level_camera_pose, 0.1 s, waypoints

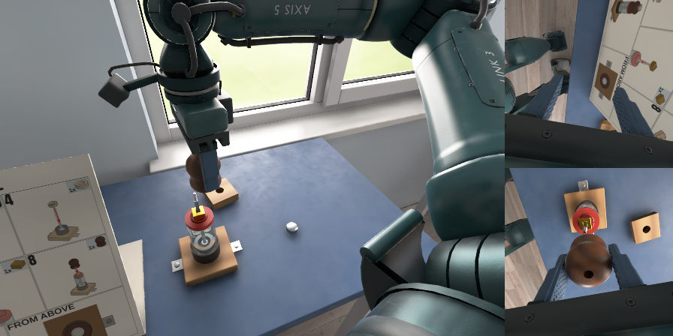R -72 241 285, 0 100 0, -43 0 90, 51. L -287 285 67, 1 100 -1, -30 1 96, 66. Base. Head -35 40. Camera 468, 0 64 77, 100 0 0
R482560321500600500457500590051 L428571267501600499470501596066 B500500500 E500500

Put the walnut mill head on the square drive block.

R479562319501600500456500590043 L428571267500600500470500596066 E502500
